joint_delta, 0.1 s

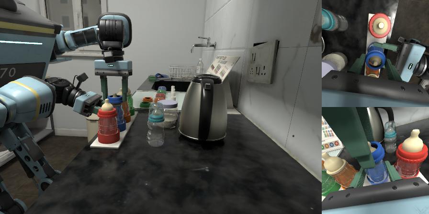R joints 85 24 -89 118 -8 -83 84, 534 -9 66, 91 20 -35, 21 -98 0, 55. L joints 128 7 -101 76 -77 83 164, 537 -8 124, 1 -1 -100, -99 -13 -1, 56. Torso joints 414. Base. Camera 856 -582 276, -25 93 -27, 96 27 3

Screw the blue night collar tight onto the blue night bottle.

R500500500500500500500490 L490500494504491488503489 B500500500
